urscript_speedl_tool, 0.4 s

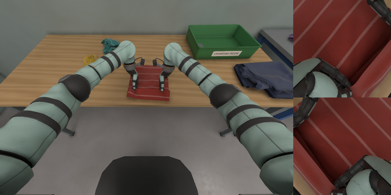R 84 497 378, -8 63 -77, -7 77 63, 0, tips 12 28 105, 18 40 105, 3 40 105. L -68 498 389, -2 63 -78, -16 -77 -62, 0, tips 14 -34 103, 19 -45 105, 4 -44 104. Base. Head 0 48. Camera 534, 0 84 55, 100 0 0

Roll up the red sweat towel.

speedl(in_tool([-0.003, 0.030, -0.004, 0.10, -0.02, 0.01]), a=5) # right
rq_move(255) # right
set_thumb([0.000, 0.000, 0.000]) # right
set_index([0.000, 0.000, 0.000]) # right
set_middle([0.000, 0.000, 0.000]) # right
speedl(in_tool([-0.002, -0.031, -0.005, -0.11, -0.01, -0.01]), a=5) # left
rq_move(255) # left
set_thumb([0.000, 0.000, 0.000]) # left
set_index([0.000, 0.000, 0.000]) # left
set_middle([0.000, 0.000, 0.000]) # left
set_base([0.000, 0.000, 0.000])
set_head([0.00, 0.00])
